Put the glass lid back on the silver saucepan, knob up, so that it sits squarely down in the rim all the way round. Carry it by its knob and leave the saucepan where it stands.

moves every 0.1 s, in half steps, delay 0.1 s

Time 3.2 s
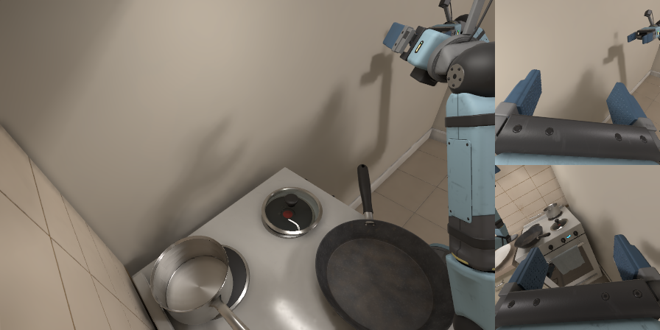C541 R646590504407507463465520591094e754660506 L573547386499507600592539499094e580627286

hold
L498502501
L489508504498496497500
L473520509494490490500
L459534512492484482500
L442550515489478476500e512494480
L428564515487470473500e516490471
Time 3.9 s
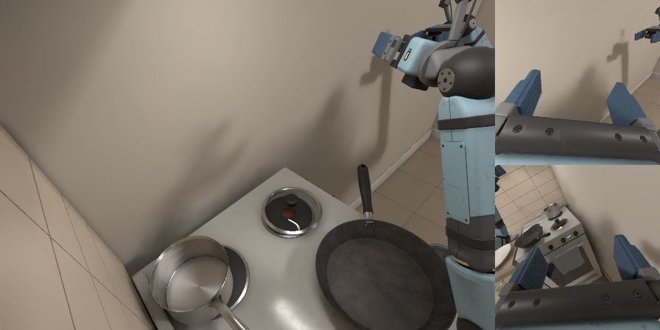C541 R646590504408507463465520591094e754660506 L567551388492511599595531504094e581627285

L419578511485464469500e517488470
L413592508484460468500e517486470
L410604503482458469500e516482468
L409614494483454470500e516478468
L413618485485452474500e516476468
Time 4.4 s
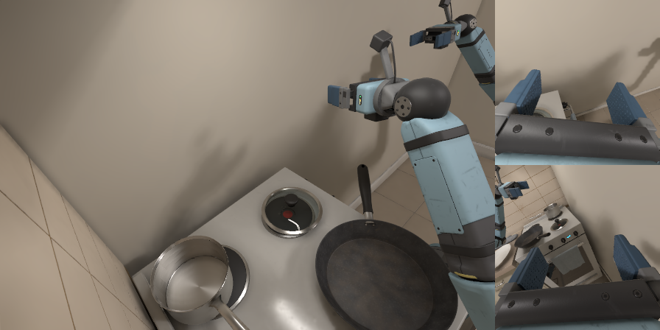C541 R646590504408507463465520591094e754660506 L545574391466530589594506533094e585624277

L420618476485454478500e516474471
L428616470485456481500e513472474
L437612466487458485500e509470479
L447602463488462491500e509474479
L457590465490468494500e506476485
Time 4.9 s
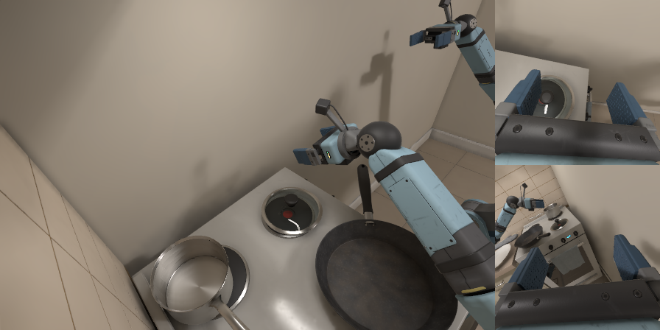C541 R646590504408507463465520591094e754660506 L524606384442550564572496569094e589617269

L467576466492472498500e505478488
L476562470493478499500e505482488
L483546478495484498500e502486492
L489530485497490499500e502490495
L495516491
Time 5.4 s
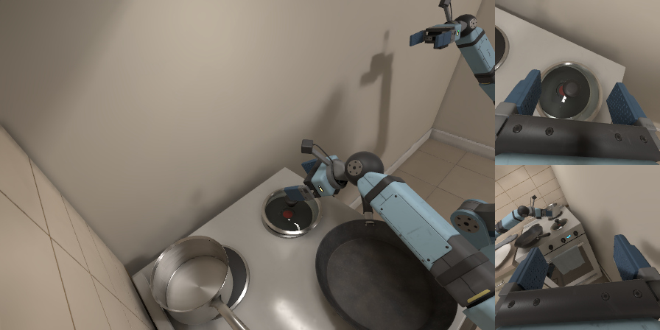C541 R646590504408507463465520591094e754660506 L515626376430556545554499584094e590612266

hold
hold
L498512505500500500474
L494526510
L489542513
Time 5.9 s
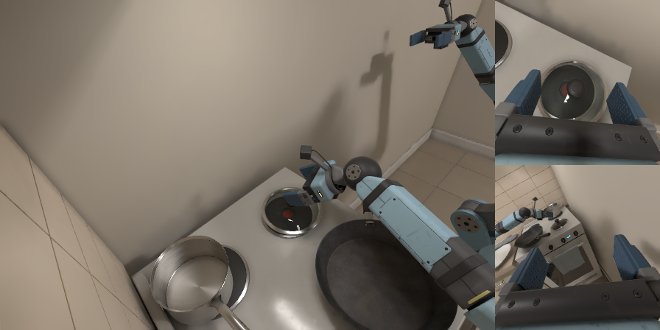C541 R646590504408507463465520591094e754660506 L514629375429556543552500585094e591611266

L484554516
L482556517e473466517
L482548517
L486536512
L490522506
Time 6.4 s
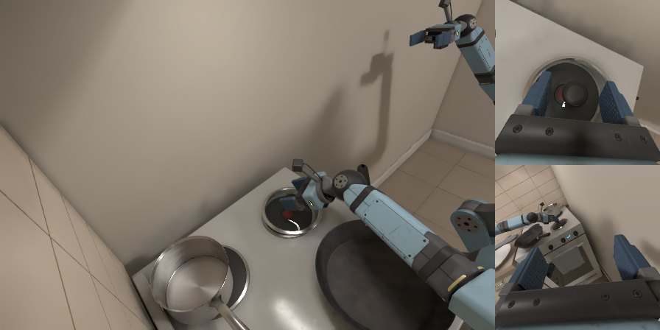C541 R645590504407507463465520591094e754660506 L510642379429556543552500585068e585604269

L495512503
hold
hold
hold
L500500500500500500460
L500500500500500500460
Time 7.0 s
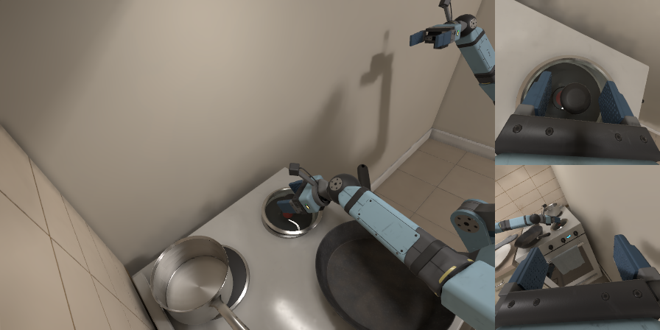C541 R646590504407507463465520591094e754660506 L509645380429556543552500585068e583601271

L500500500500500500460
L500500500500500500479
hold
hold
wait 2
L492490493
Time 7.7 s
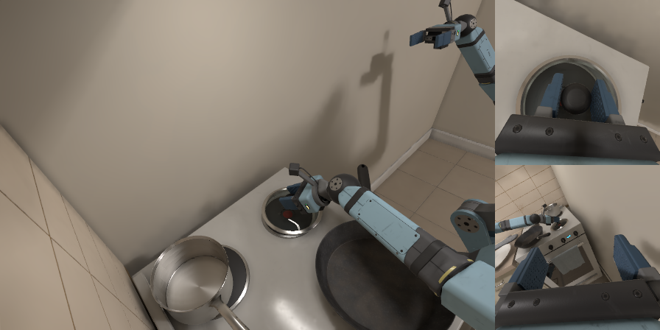C541 R646590504408507463465520591094e754660506 L509645380429556543552500585041e583601271

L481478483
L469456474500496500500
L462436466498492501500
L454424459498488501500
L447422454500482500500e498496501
